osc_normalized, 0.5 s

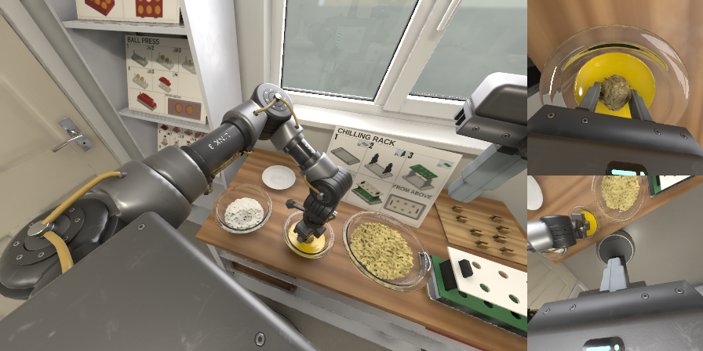R 377 -83 470, 0 0 -100, 0 -100 0, 0. L 439 85 33, 1 5 -100, 96 -26 0, 46. Base. Head 34 46. Camera 117 45 642, 58 39 -72, 57 -82 0

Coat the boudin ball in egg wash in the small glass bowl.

[0.000, 0.000, 0.000, 0.000, 0.000, 0.000, 0.99, -0.023, -0.074, 0.000, -0.552, 0.149, -0.002, 0.19, 0.000, 0.000, 0.000, 0.000, 0.000]
